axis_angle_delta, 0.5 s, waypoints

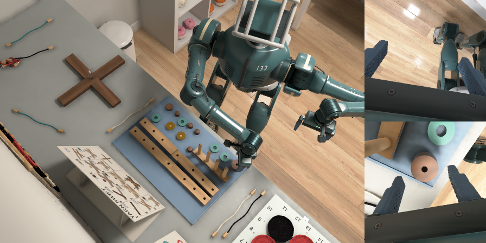R 422 127 873, 4 -8 -100, -94 -35 -1, 68. L 248 343 1030, -1 0 -100, 0 -100 0, 110. Base. Camera 1051 101 2370, -42 -17 -89, -42 91 3

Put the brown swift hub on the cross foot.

right position: 0.3 -0.2 -4.0; rotation: 0.10 -0.18 -0.98 0.1; gripper: 6.4
base: 0.0 0.0 0.0
